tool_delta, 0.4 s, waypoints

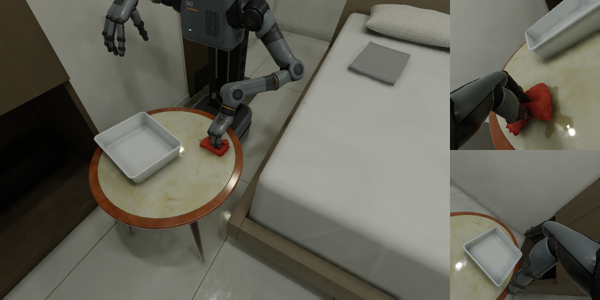R -287 333 717, 0 100 0, -49 0 -87, 96, tips 17 -13 122, 29 106 124, 6 107 125, -18 107 121. L -20 710 638, -4 100 -7, 48 8 87, 2, tips 13 -32 124, 24 -49 125, 6 -52 126, -13 -48 121. Camera 1285, 3 77 64, 100 -3 0

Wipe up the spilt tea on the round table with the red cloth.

R500500500 L503554497499500500498t505480494i499510496m500508496r500500500
